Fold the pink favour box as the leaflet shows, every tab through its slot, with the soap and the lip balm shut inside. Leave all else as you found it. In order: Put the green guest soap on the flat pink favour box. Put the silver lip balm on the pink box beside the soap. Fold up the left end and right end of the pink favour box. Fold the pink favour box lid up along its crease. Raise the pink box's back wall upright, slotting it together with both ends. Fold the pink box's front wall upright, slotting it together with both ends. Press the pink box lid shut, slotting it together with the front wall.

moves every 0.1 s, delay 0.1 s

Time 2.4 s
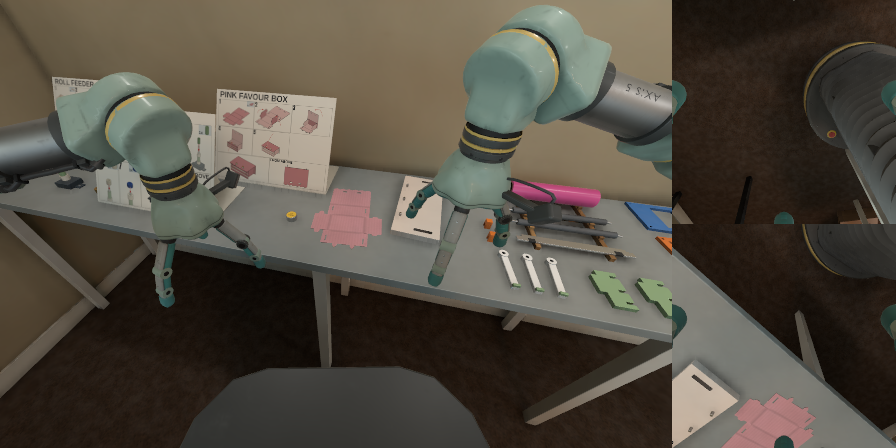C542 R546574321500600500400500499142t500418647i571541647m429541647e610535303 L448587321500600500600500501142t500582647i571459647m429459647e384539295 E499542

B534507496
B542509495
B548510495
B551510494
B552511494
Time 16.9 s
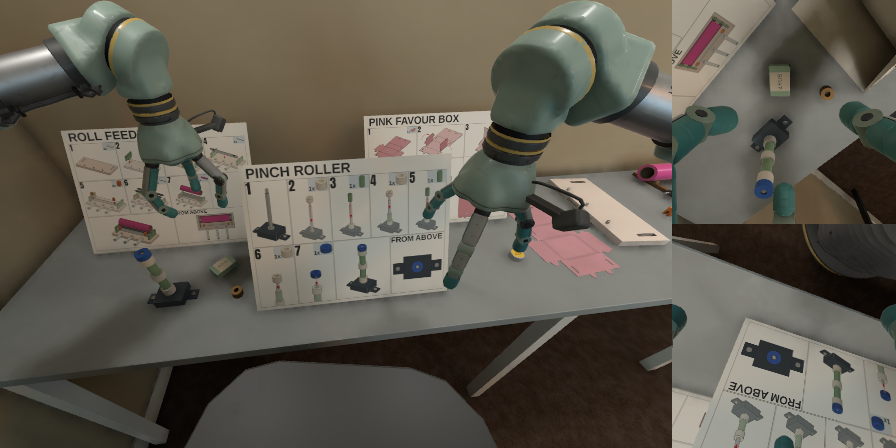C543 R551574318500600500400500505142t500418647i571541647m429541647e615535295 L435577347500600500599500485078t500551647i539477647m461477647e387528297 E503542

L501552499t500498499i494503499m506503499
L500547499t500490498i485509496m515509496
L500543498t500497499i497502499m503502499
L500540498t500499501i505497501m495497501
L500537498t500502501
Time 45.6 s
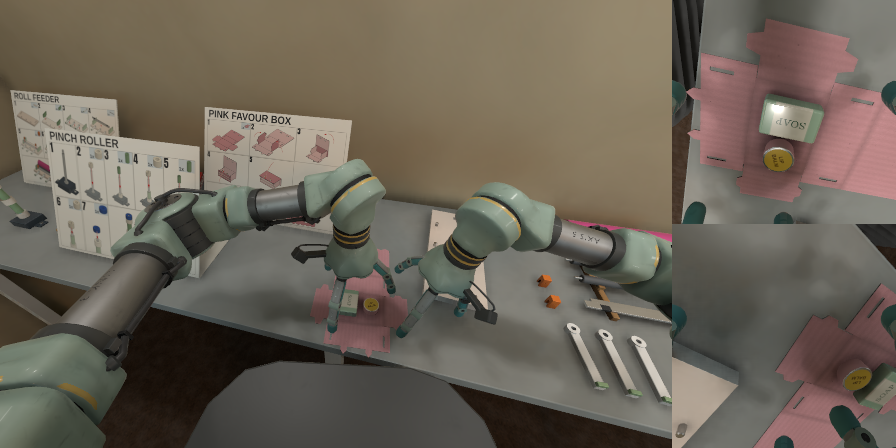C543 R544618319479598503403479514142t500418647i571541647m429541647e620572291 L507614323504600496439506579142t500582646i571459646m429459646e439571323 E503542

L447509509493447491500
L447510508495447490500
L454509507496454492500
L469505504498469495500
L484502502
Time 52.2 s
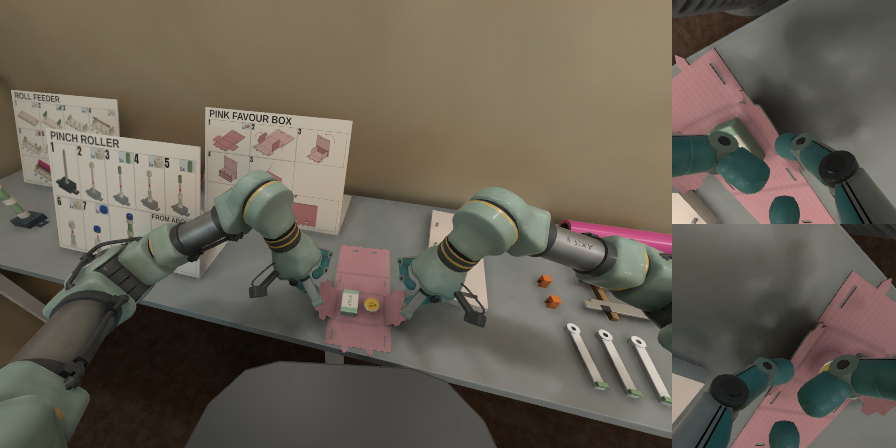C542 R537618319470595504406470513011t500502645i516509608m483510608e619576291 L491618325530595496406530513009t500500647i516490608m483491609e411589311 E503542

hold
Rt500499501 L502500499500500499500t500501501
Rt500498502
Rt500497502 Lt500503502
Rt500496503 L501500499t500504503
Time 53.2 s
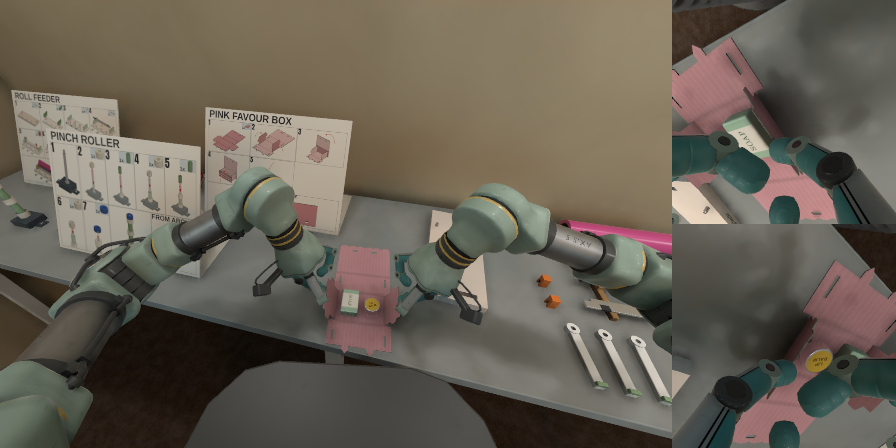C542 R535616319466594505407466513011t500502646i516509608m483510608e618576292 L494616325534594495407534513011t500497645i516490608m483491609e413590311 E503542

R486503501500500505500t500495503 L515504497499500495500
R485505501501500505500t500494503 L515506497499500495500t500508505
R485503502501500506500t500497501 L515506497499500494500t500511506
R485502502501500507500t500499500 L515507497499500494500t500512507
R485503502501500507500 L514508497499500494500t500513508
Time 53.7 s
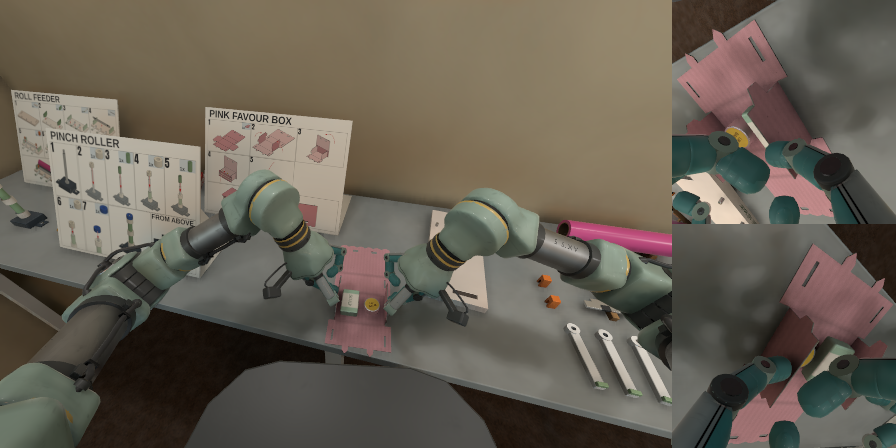C542 R529617320460592506409460513011t500497648i516509608m483510608e616580292 L500615324541591494410541513014t500493643i516490608m483491609e416593310 E503542

R486505501501500506500t500501499 L513509497499500494500t500514508
R487505501501500506500t500502499 L512506497499500494500t500504501
R491504500 L509504497t500500499
Rt500502499 L505501498
R502495498500500499500t500502499 L498495499501500501500t500498499
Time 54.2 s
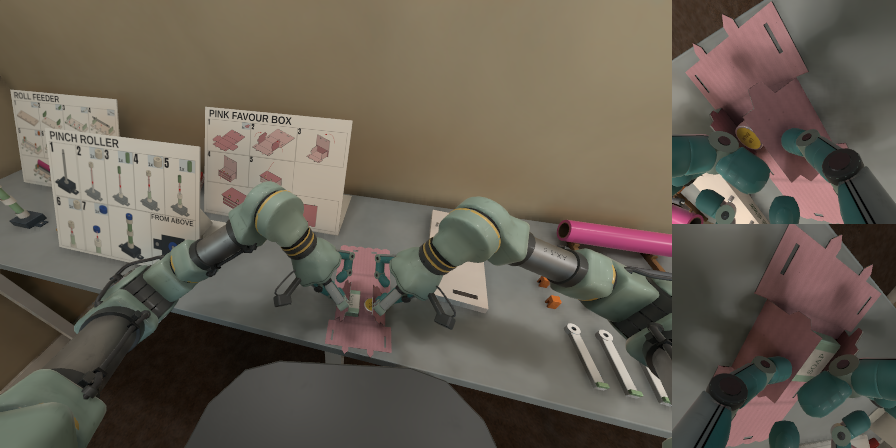C543 R524618321453588506413452513011t500498647i516509608m483510608e614585291 L505619323548588493413548512013t500506650i516490608m483491609e418599308 E503542

R509489498500500496500 L490489501501500504500t500498499
R517484496499500491500 L482484502502500508500t500497499
R523483495499500488500 L476483502502500512500t500495498
R526484495498500486500 L473483503502500513500
R526486499498497487500 L474485501502500514500
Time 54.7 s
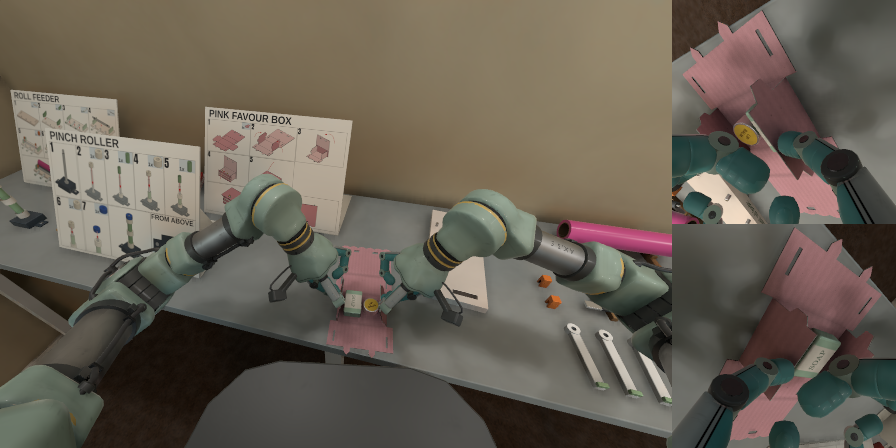C543 R527615320458591506410458513010t500500647i517509608m483510608e615581292 L501615324542590494410543513011t500503648i516490608m483491609e417594310 E503542

R521490517499482488500 L482486494502500514500
R514493538500465490500 L494487485502502514500
R508496555501451491500 L507490479503508515500
R505498563502444493500 L518493475503516515500
R501500565503441494500 L526496475504523514500
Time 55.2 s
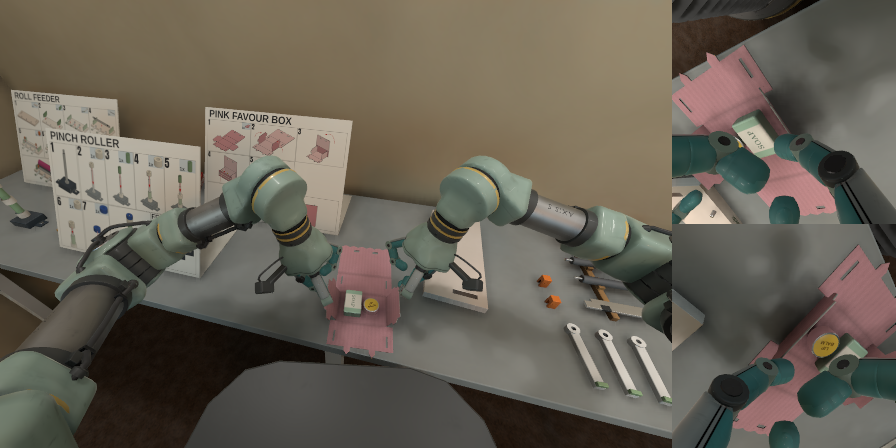C542 R535612328473596496405472487010t500500646i517509608m483510608e613569298 L495611321524597496404525516009t500500647i516490608m483491609e418582316 E503542

R497502565504440495500 L530499474504528513500
R491506563504442496500 L532502475505530512500
R486510560504443497500 L531506476505529511500
R481514557504445498500 L526513481505524508500
R480517553504448499500 L521521486504517506500
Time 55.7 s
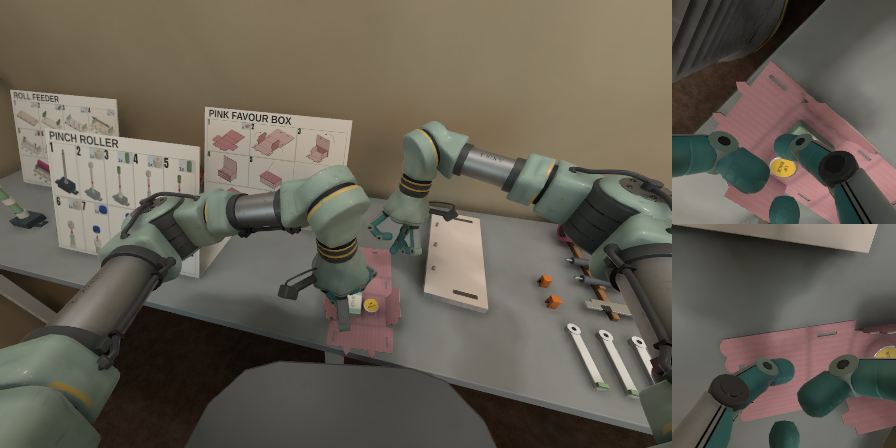C543 R534614353488598483441479422010t500500646i517509608m483510608e591555312 L506611312505600497413506549009t500500647i516490608m483491609e436571323 E503542

R483520539504461499500 L514527491
R488522524503475500500 L509529494
R494518510502487500500 L505522497
hold
hold
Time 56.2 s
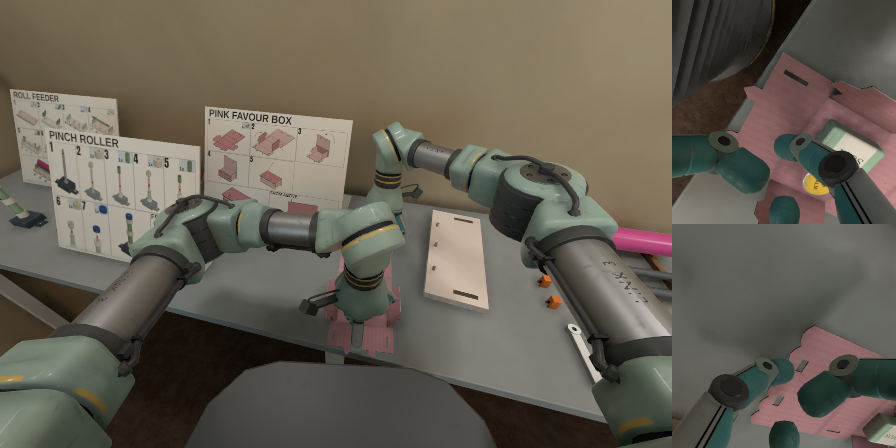C543 R529622367497598482484482403010t500500646i517509608m483510608e569555318 L512620308500600500421500561009t500500647i516490608m483491609e445574323 E503542

hold
hold
L500499499
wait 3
L501499499
hold
hold
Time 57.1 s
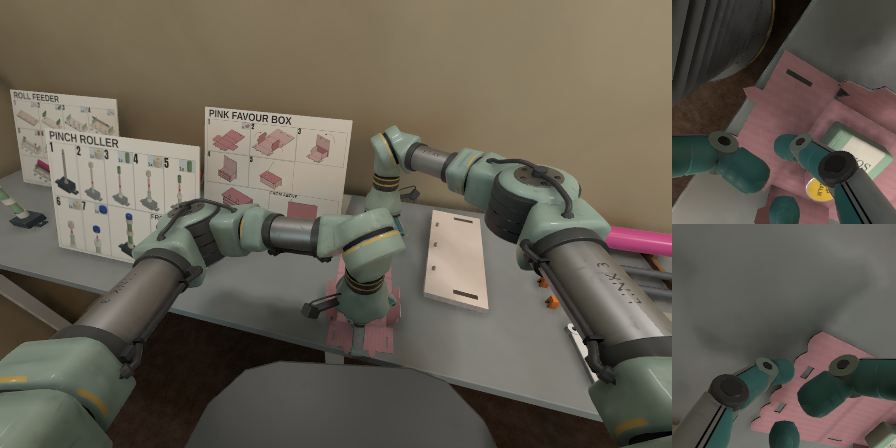C543 R529623368497598483486482403010t500500646i517509608m483510608e568556318 L512622308500600500421500561009t500500647i516490608m483491609e445575322 E503542

hold
hold
R501501497 L502504498
R502504497501499500500 L504509498500499500500
R502506497 L504511498
R501506497 L503510499e500502500
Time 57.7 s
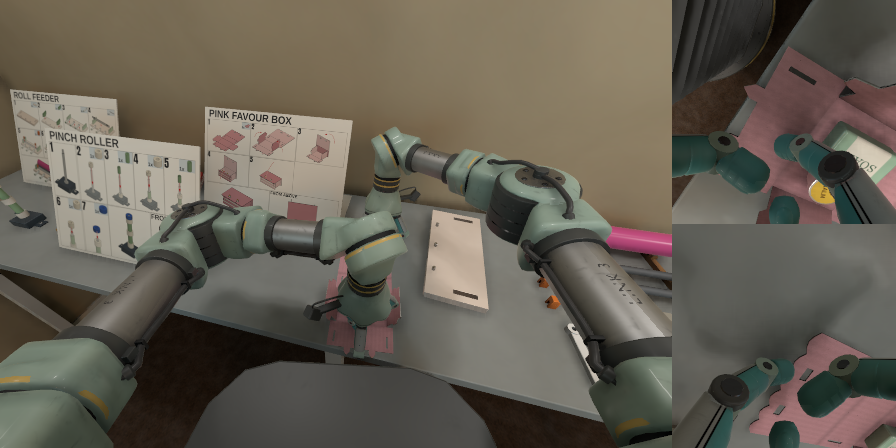C543 R529624367497598483487483402010t500500646i517509608m483510608e568557318 L513624308500600500421500561009t500500647i516490608m483491609e446576322 E503542

R500504497 L501507499
R500503496
R500501495
R500500494
R499500493 L499502499
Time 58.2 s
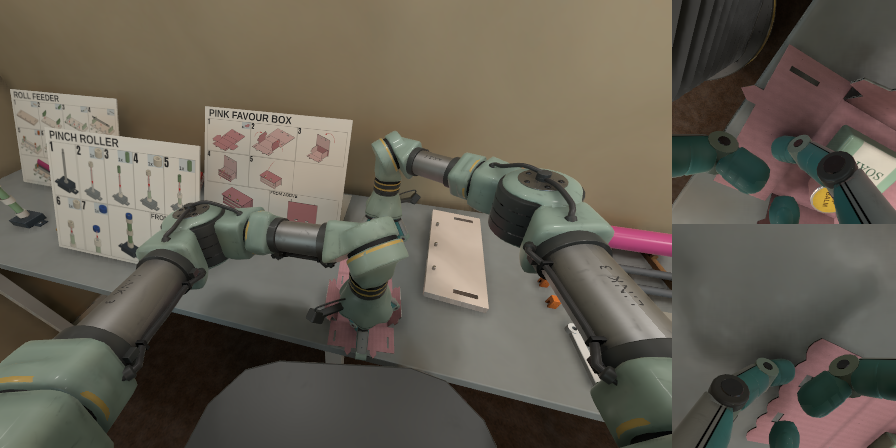C543 R530626367497599483487483402010t500500646i517509608m483510608e570558318 L514625308500600500421500561010t500498646i516490608m483491609e446575322 E503542

R499500493t500499501 Lt500503502
R499500493
R499500494 Lt500504502
R499500495
R499500496499500500500 Lt500505503
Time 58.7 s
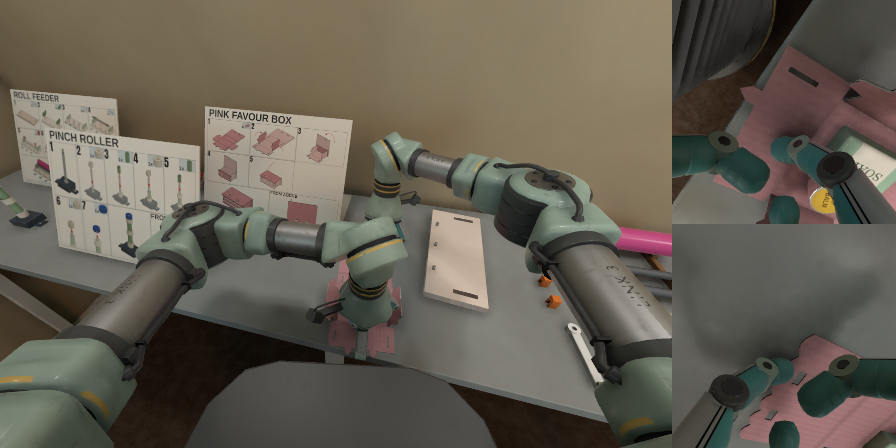C543 R529626365498599484487484402010t500499647i517509608m483510608e572557318 L514625308500600500421500561011t500498645i516490608m483491609e446575322 E503542

R500498496
R500496497 Lt500506503
R500493497498500500500 Lt500506504
R500490497498500500500t500502499 Lt500507504
R499488497498500500500t500503499
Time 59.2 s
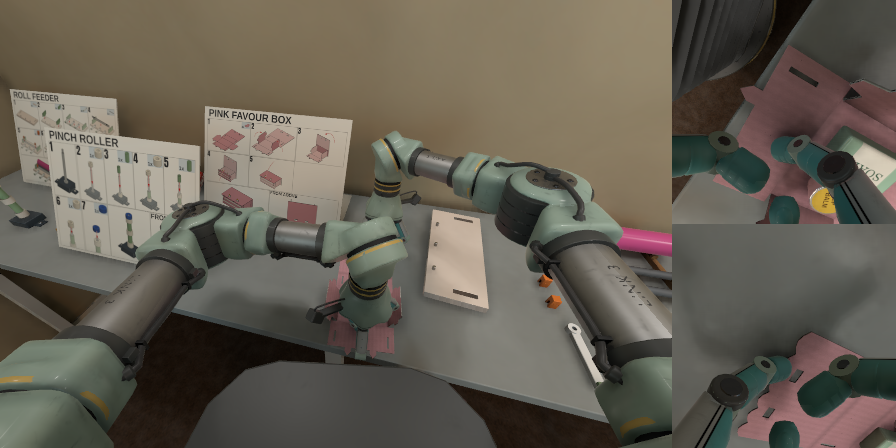C543 R529625365498598482487482402011t500498648i517509608m483510608e572557318 L514625308500600500421500561011t500498645i516490608m483491609e446575322 E503542

R499487497498500500500t500504498 Lt500508504
R499487496497500500500
R499487496t500505497
R499490496t500506497 Lt500509505
Rt500507496
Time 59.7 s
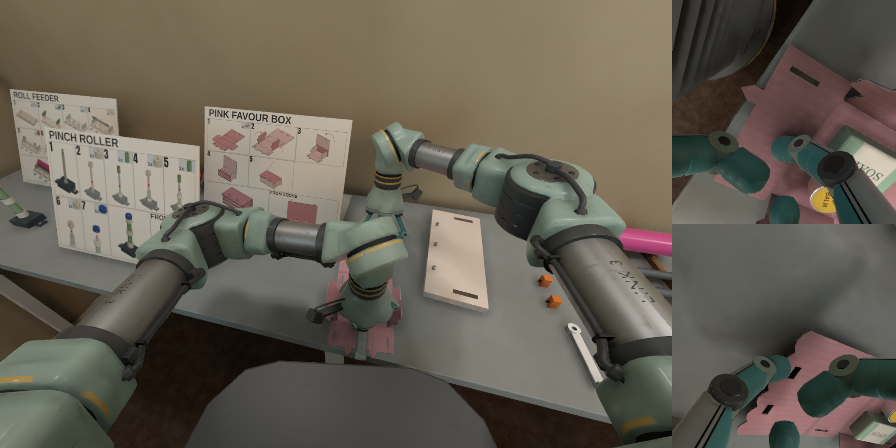C543 R529620364498598480487480403011t500497648i517509608m483510608e571554318 L514625308500600500421500561010t500498646i516490608m483491609e446575322 E503542

hold
Rt500507496 Lt500509505
Rt500507496 Lt500510505
hold
R498499496t500507496
R498495495498500501500
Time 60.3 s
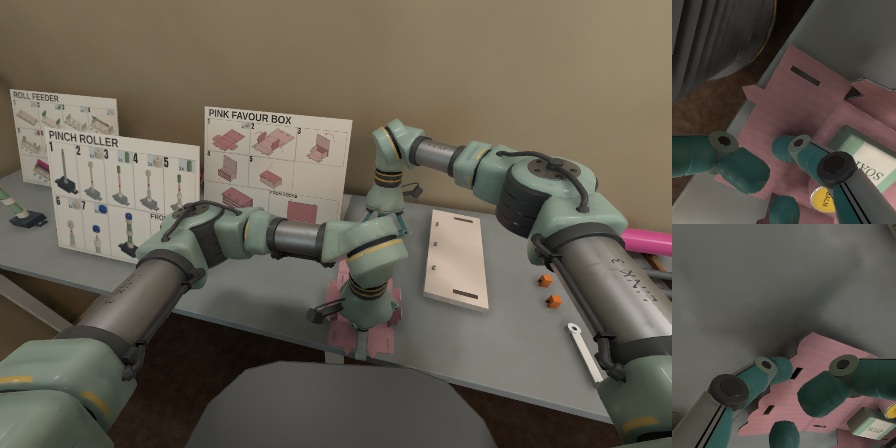C543 R529619364498598480487479403010t500499647i517509608m483510608e571553318 L514625308500600500421500561010t500499646i516490608m483491609e446575322 E503542

R498490493t500508496 Lt500511505
R498486490
R497483487498500500500t500508495
R497481485500500500500
R497481482502500500500 Lt500511505
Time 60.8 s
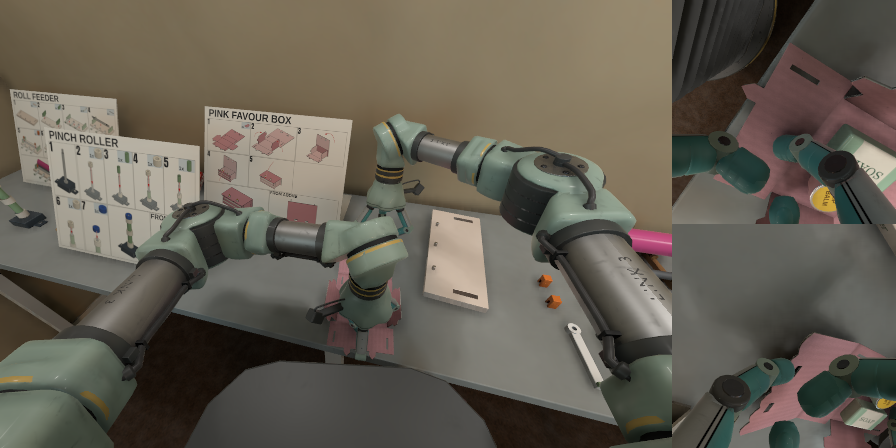C543 R529615363497598479487478403010t500500647i517509608m483510608e572551318 L514625308500600500421500561009t500500646i516490608m483491609e446575322 E503542

R497482480503500499500
R496483477504500499500t500504498 Lt500511506
R496484476506500499500t500502499
R496485475508500499500
R496487474509500499500t500499501 L499503500
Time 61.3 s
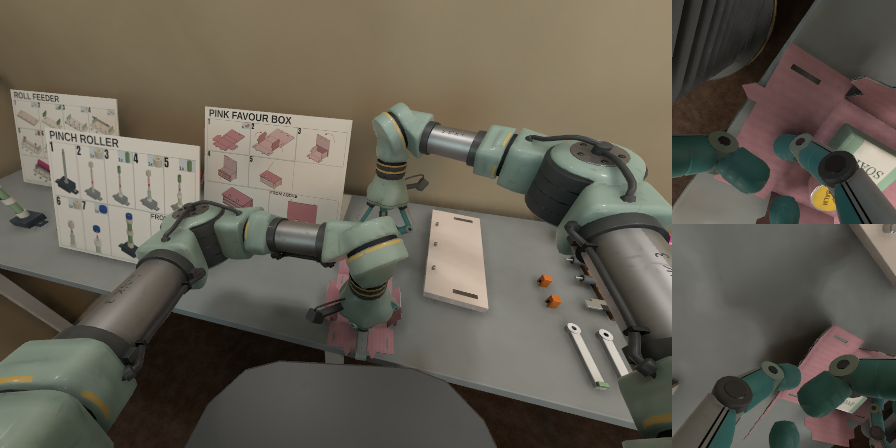C542 R528608356498599483487483402013t500505643i517509608m483510608e579546316 L514625308500600500421500561009t500500647i516490608m483491609e446575323 E503542

R496488473510500499500t500498502
R496490472510500499500t500497502
R496493471509500499500t500496503 Lt500511505
R496496471507500499500t500496502
R496499472t500496502
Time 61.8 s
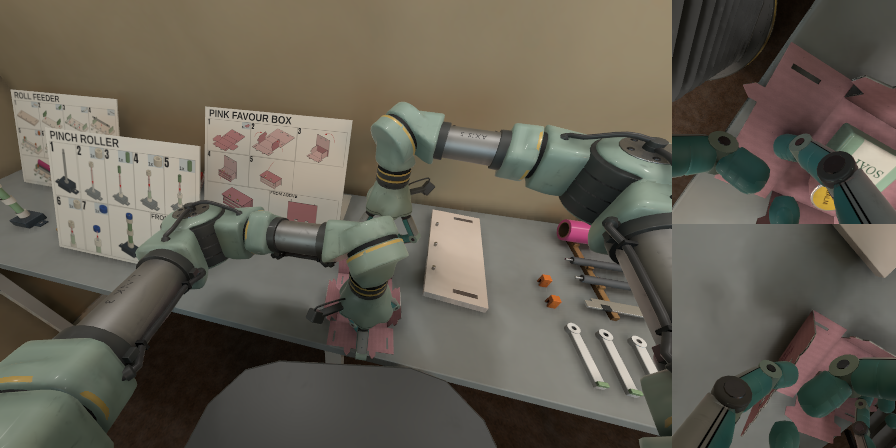C542 R527604347499600496487496401011t500503645i517509608m483510608e587544313 L514625308500600500421500561009t500500647i516490608m483491609e446575323 E503542

R496503473
R497505475501500500500t500497502
R497507478
R498506485
R500500500t500498501
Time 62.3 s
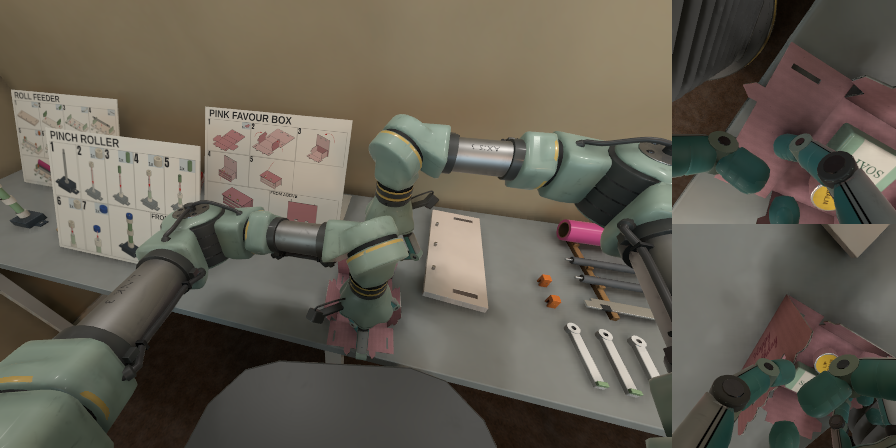C542 R525605337500600500487500401010t500500647i517509608m483510608e591545312 L514625308500600500421500561009t500500647i516490608m483491609e446575323 E503542

R502493517
R504492531497500500500 Lt500510504
R505495539494500501500t500501500
R505502542491500501500t500502499
R505508542488500502500 L499502500
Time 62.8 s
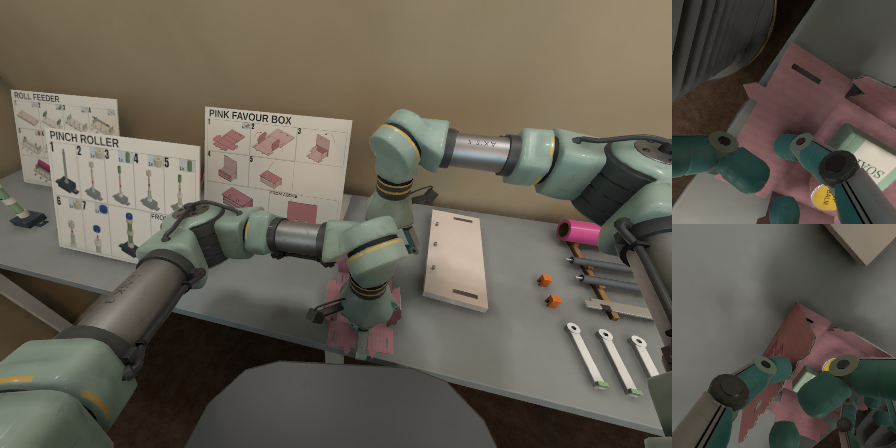C542 R526604343500600498487498401011t500498648i517509608m483510608e589544313 L514625308500600500421500561009t500500647i516490608m483491609e446575323 E503542

R505513541487500502500 L499495500t500510505
R506514540488503502500 L499486501
R512513534490519503500 L499473503
R519511524491538503500 L500462506t500501501
R530515506489552505500 L501459509t500493497
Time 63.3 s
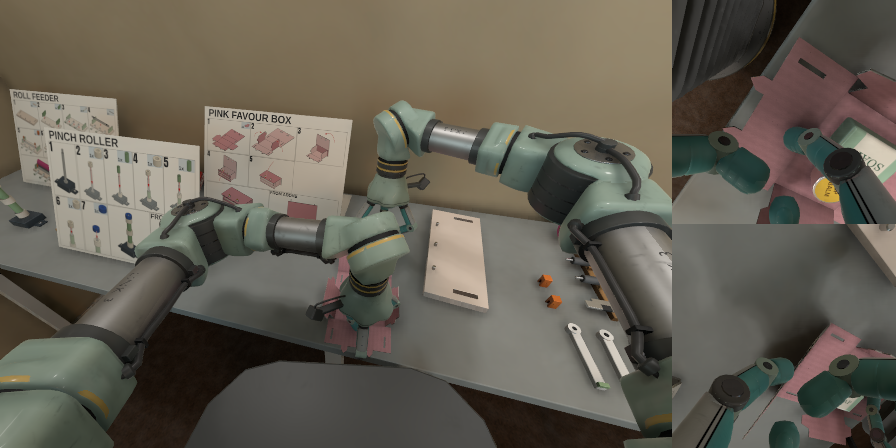C543 R529608358497598481483481403010t500500647i517509608m483510608e578546316 L514622308500600500421500561015t500509651i516490608m483491609e447573323 E503542

R536521489486555508500 L503463511t500491496
R530531475481544514500 L503474509
R519537469479530518500e541555482 L502485505
R508530475483517516500
R502518484
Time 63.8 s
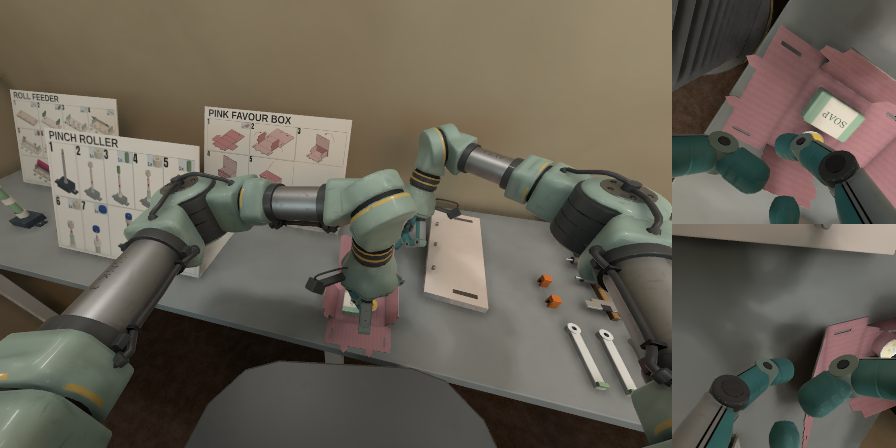C543 R538618355470591471436458436010t500500647i517509608m483510608e592560311 L514610312500600500421500561010t500501647i516490608m483491609e447564324 E503542

hold
hold
R499499498
hold
hold
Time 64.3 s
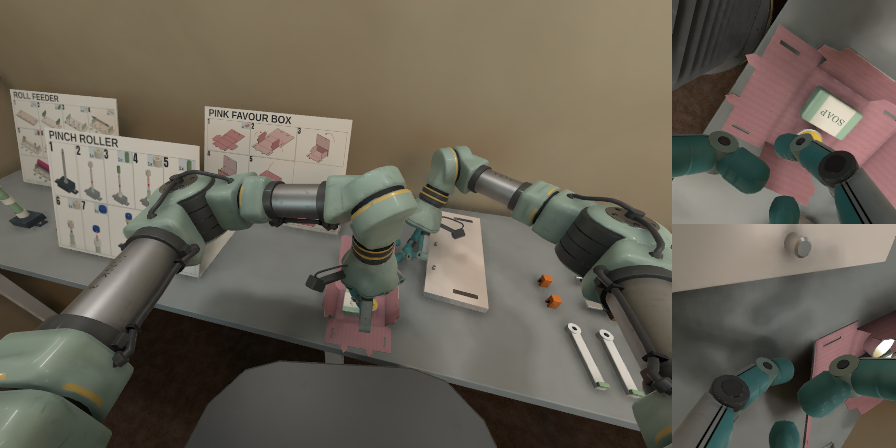C543 R539622351460585466435447445010t500500647i517509608m483510608e596567309 L515609312500600500421500561010t500501647i516490608m483491609e447563324 E503542

Lt500516505i506497512m494496512
Lt500553506i529483531m471483531
Lt500582494i559466529m442466529
Lt500584477i565463509m433461507
Lt500551479i551471489m452472491
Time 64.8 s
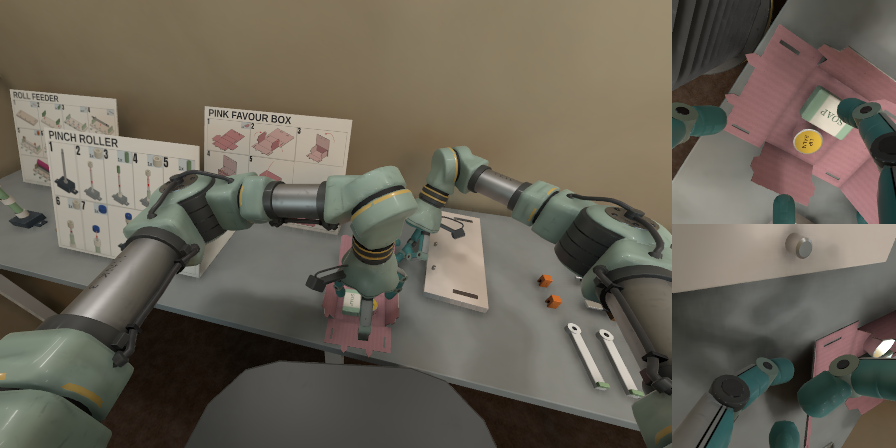C543 R539622351460585466436447445010t500500647i517509608m483510608e596567309 L515610312500600500421500561119t500569650i558466643m442467643e447563324 E503542

Lt500521486
Lt500510491i510494492m490494492
hold
hold
L498507500500501500500
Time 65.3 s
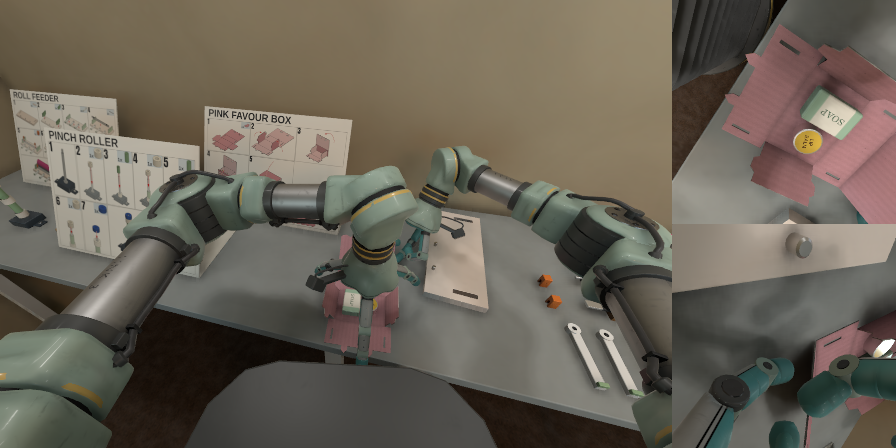C543 R539622351460585466436447445010t500500647i517509608m483510608e596567309 L515610312500600500421500561142t500609628i595445629m406445630e447563324 E503542

L496519502500503500500
L496528503
L497531503
L498524502
L499515501500501500500
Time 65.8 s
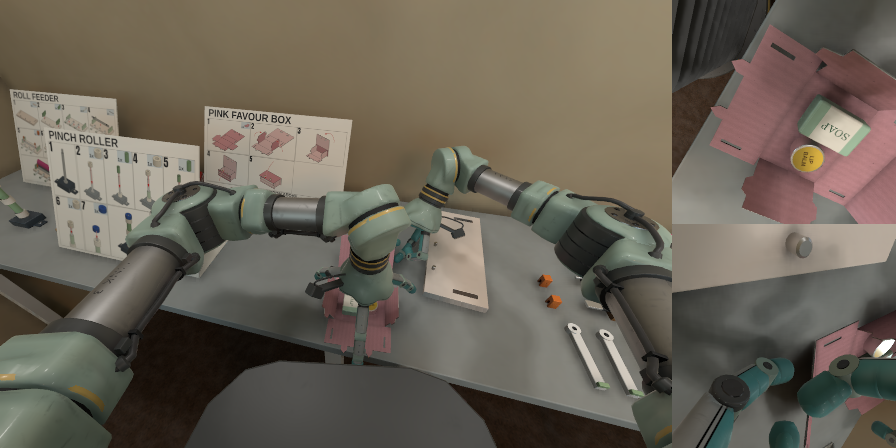C543 R539622351460585466436447445010t500500647i517509608m483510608e596567309 L514618313500600500422500563142t500609627i594446630m406445629e446568324 E503542

hold
hold
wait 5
L498498499
hold
hold
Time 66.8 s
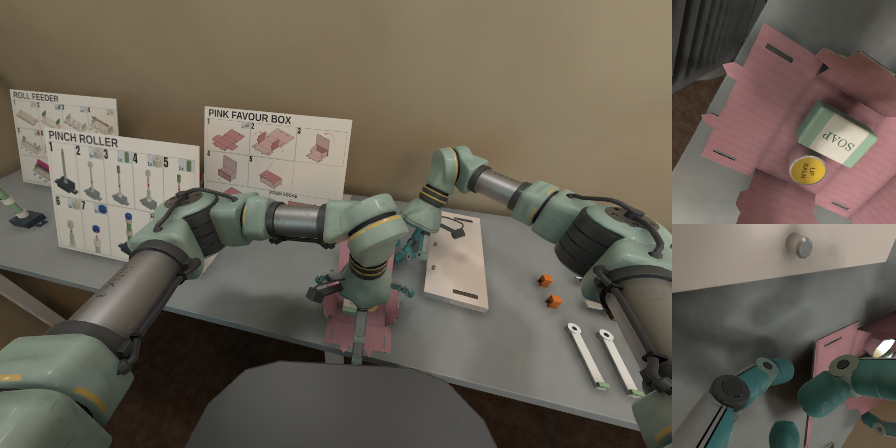C543 R539622351460585466436447445010t500500647i517509608m483510608e596567309 L514621314500600500423500563142t500609627i594446630m406445629e445570323 E503542

L499499499
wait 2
L500499501t500495504i495503503m505503503
L500498503t500488510i489507509m511507509
L500497505t500489509i489506508m511507508
L500496506t500487510i490506508m510506508
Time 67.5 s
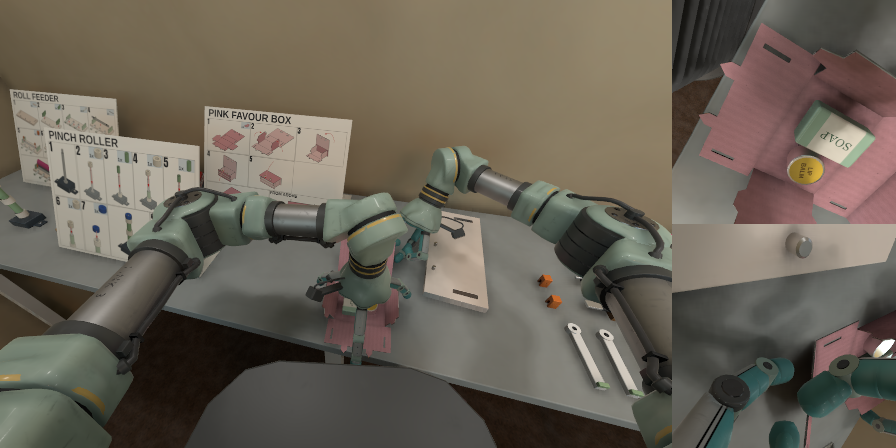C543 R539622351460585466436447445010t500500647i517509608m483510608e596567309 L514620314500600500423500563142t500601634i587450635m413450635e445570323 E503542

L500495506t500487509i491505507m509505507
L500495505501500499500t500488508i489506508m511506508
L500496504504500499500t500489506i488507506m512507506
L500497502508500498500t500491503i488507504m512507504
L500498501511500498500t500492501i490506501m510506501
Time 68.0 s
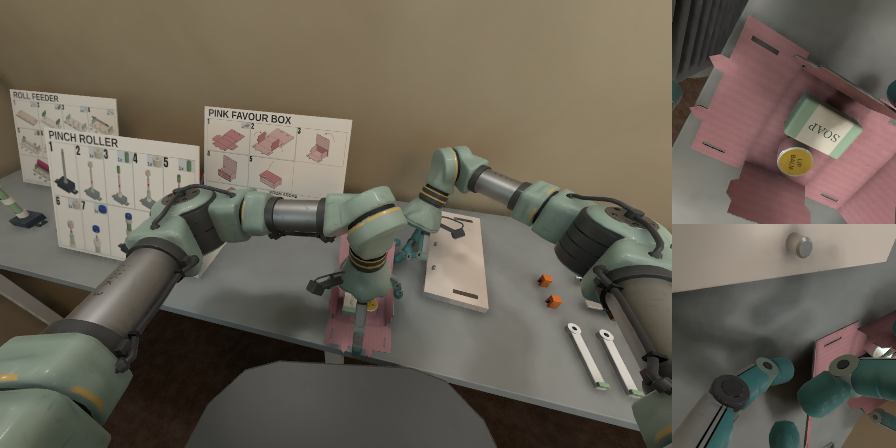C543 R539622351460585466436447445010t500500647i517509608m483510608e596567309 L514619317500600502423499563142t500583646i571459646m429459646e445569324 E503542

L500499500512500498500t500494500i495503500m505503500
L500500500513500498500t500496500i497502500m503502500
L500500500513500498500
L499499500513500498500t500497500e501491501
L499498499512500498500t500501500i498501500m502501500
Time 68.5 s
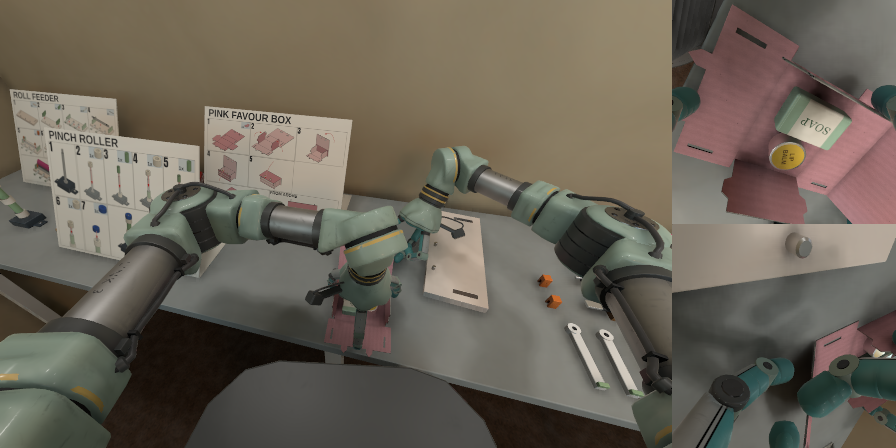C543 R539622351460585466436447445010t500500647i517509608m483510608e596567309 L514619318503598518422491562131t500575647i563464647m437464646e445567324 E503542

L499500499509500498500t500501500e501488501
L499502499t500499500
L499504499e500494500
L499504499t500497500e500496500
L499503499e500496500
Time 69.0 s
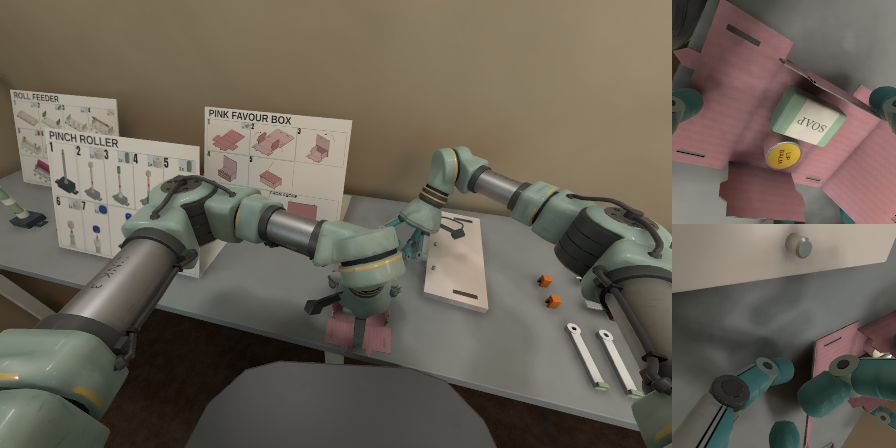C543 R539623351460585466436447445010t500500647i517509608m483510608e596567309 L514621318505596527422486561127t500573647i561465647m439464646e446564324 E503542

Le499500500
hold
hold
Li501499500
hold
R498499498 Lt500499500i499500500m502501500
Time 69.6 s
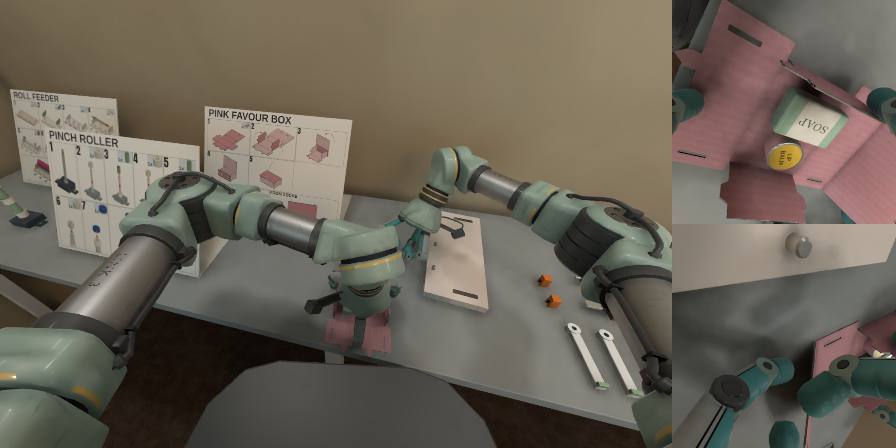C543 R539622351460585466436447445010t500500647i517509608m483510608e596567309 L514620318505596526422487562126t500572647i561465646m439464646e446562324 E503542

R490502493500502500500
R482505488500503500500 Lt500499500i498501501
R482506485500503500500 Lt500499500
R487503485 Li499500501
R493492485
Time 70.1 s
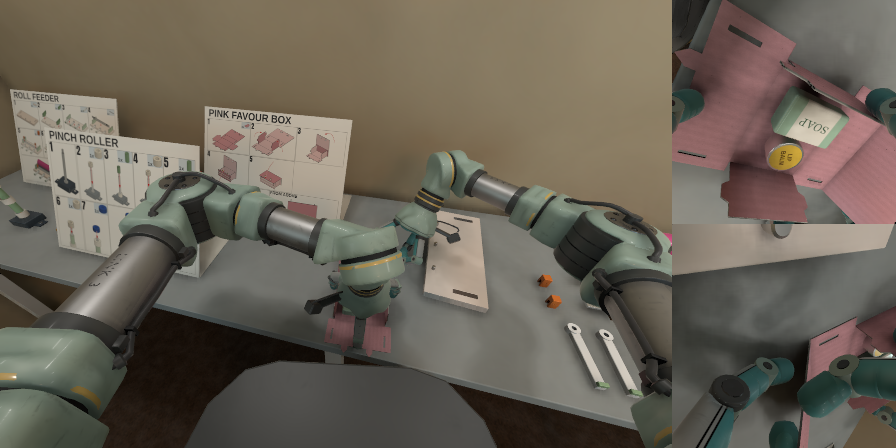C543 R535624349459585467434447446010t500500647i517509608m483510608e596569309 L514621318505596526422487562124t500571647i560466646m440465646e446562324 E503542

R496482485
R497475482
R496473480
R495475476
R495480476
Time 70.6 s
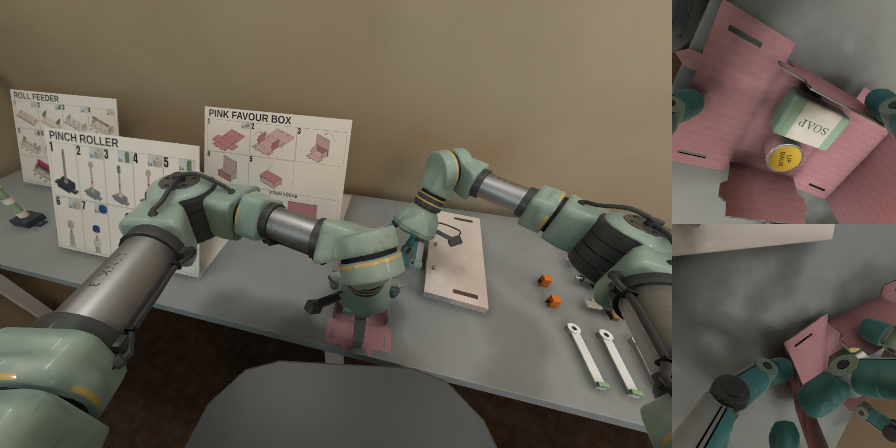C543 R533618343459585467434447447010t500499647i517509608m483510608e601568306 L514621318505596526422487562123t500570647i560465646m440465646e445562324 E503542

R497492487
R500504501t500502499
R502515513
R502522519
R502524518t500501499
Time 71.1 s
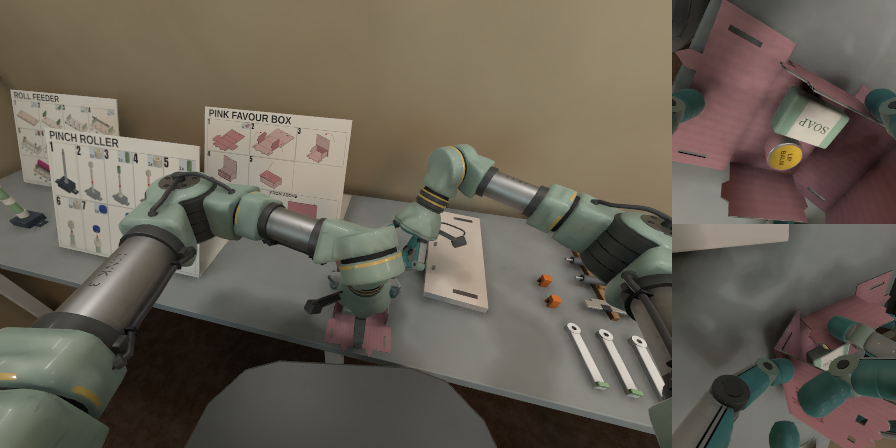C542 R533616340459585467434447447010t500500647i517509608m483510608e602567306 L514621318505596526422487562123t500570647i560466647m440465646e445562325 E503542

R501523514
R501516508
Rt500499501
R500503501
hold
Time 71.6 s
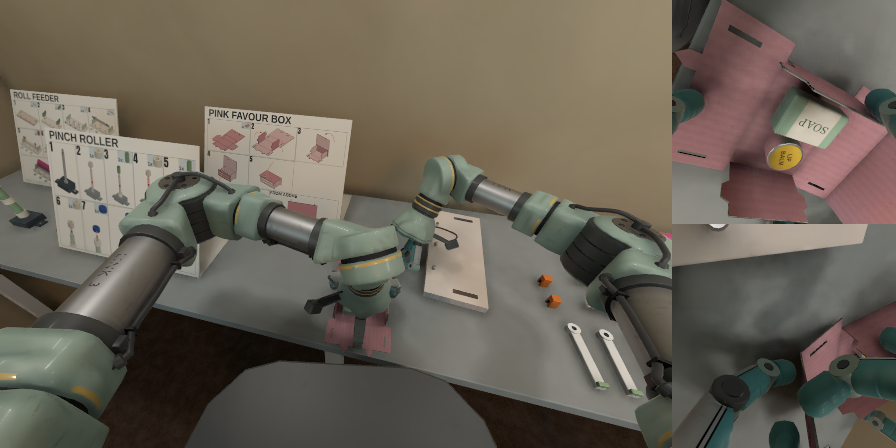C543 R533624345459585467434447447010t500501646i517509608m483510608e598570307 L514620318505596526422487562123t500570647i560465647m440465646e445562324 E503542

hold
hold
R499499494
R498499490
R498495489
R498490490
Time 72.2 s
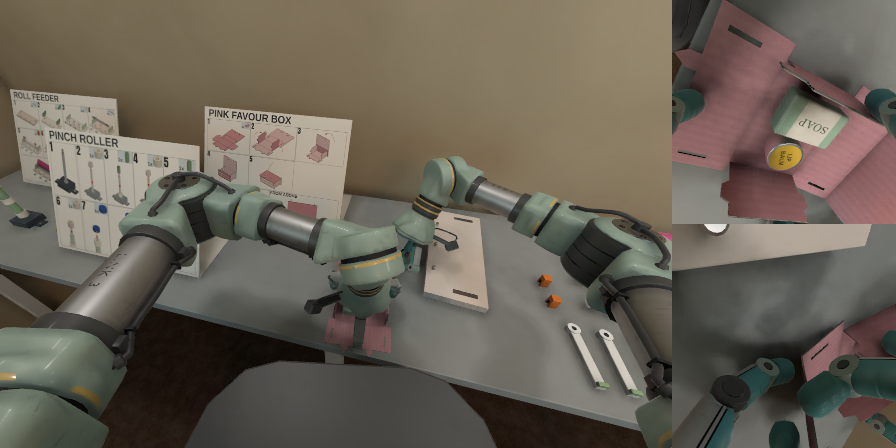C543 R534624345459585467434447447010t500500647i517509608m483510608e599571307 L514620318505596526422487562123t500570647i560465647m440465646e446562324 E503542

R498486491
R498484490
R497485488
R497486488
R498490490
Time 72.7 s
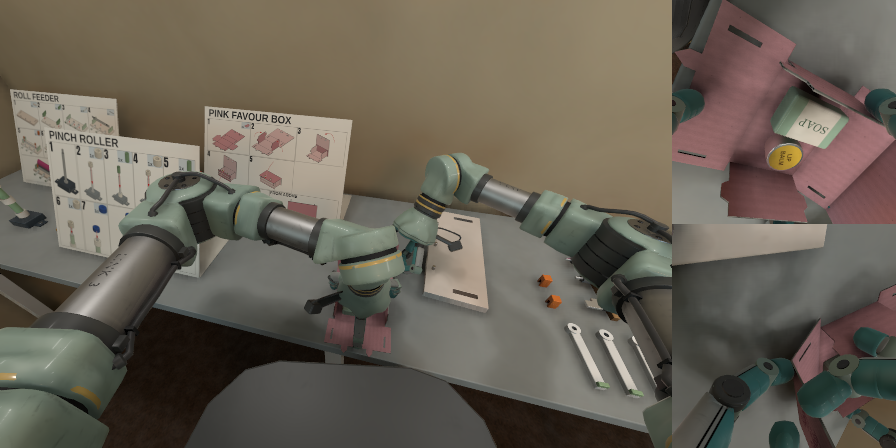C543 R533620341459585467434447447010t500500647i517509608m483510608e602569305 L514621318505596526422487562123t500570647i560465647m440465646e445562324 E503542

hold
R499497496
Rt500500499
hold
hold
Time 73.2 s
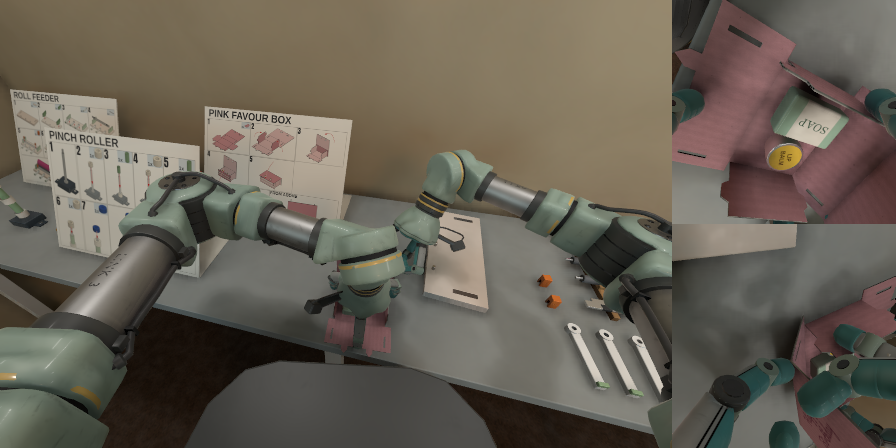C543 R533618339459585467434447447010t500500647i517509608m483510608e603568305 L514621318505596526422487562123t500570647i560465647m440465646e445562325 E503542

R498497496
R498495492
R498493489
R498493488t500500501
R497494488t500500501
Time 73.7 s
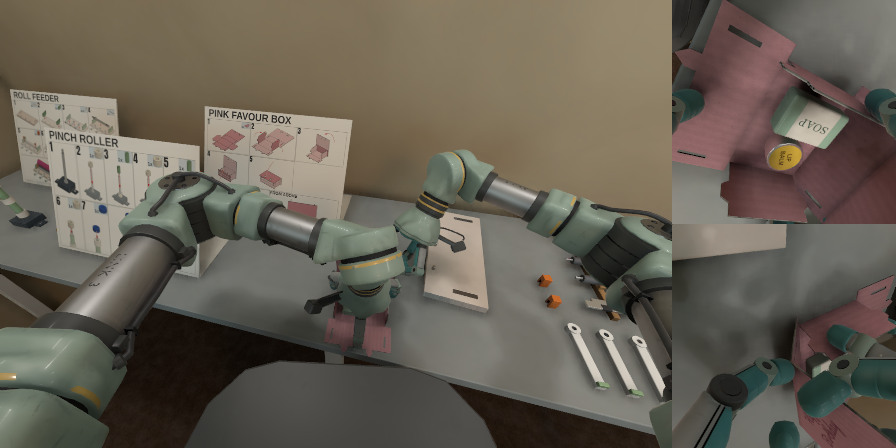C543 R532617337459585467434447447010t500500646i517509608m483510608e604568304 L514621318505596526422487562123t500570647i560465647m440465646e445562324 E503542

R497495487
R497496487
R497497487
R497497488
R497498489
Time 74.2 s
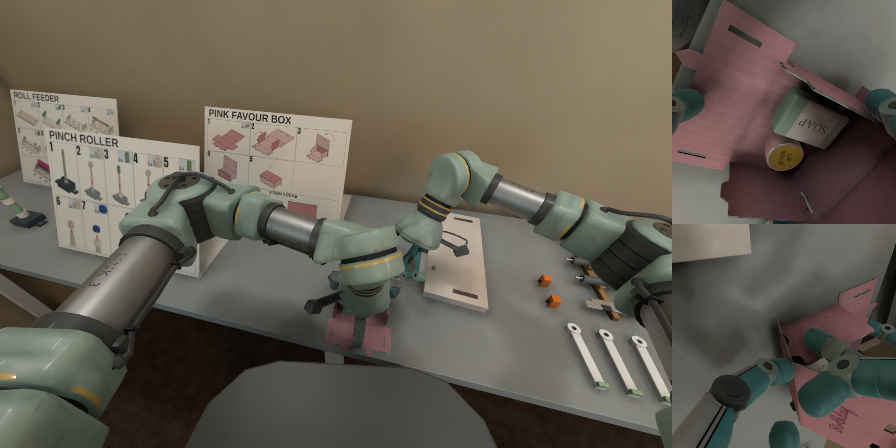C543 R532615333459585467434447447010t500500647i517509608m483510608e606568303 L514621318505596526422487562123t500570647i560465647m440465646e445562325 E503542

R497498491
R498499492
hold
hold
R499500499
